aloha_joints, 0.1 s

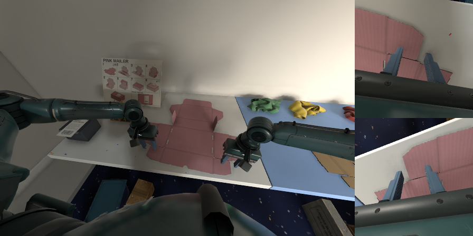R joints 85 45 -103 115 82 -70 71, 392 -137 33, 0 12 -99, 0 99 12, 44. L joints 84 58 -102 116 83 -70 58, 394 218 32, 1 -12 -99, 0 99 -12, 44. Torso joints 361. Base. Head 13 42. Camera 111 19 496, 72 17 -67, 23 -97 0
[1.465, 1.017, -1.777, 2.026, 1.444, -1.225, 1.020, 0.40, 1.481, 0.779, -1.792, 2.007, 1.428, -1.227, 1.246, 0.40, 0.361, 0.000, 0.000, 0.000, 0.228, 0.734]

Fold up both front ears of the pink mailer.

[1.438, 1.005, -1.786, 2.008, 1.421, -1.202, 1.020, 0.40, 1.454, 0.770, -1.803, 1.992, 1.400, -1.206, 1.246, 0.40, 0.361, 0.000, 0.000, 0.000, 0.228, 0.734]
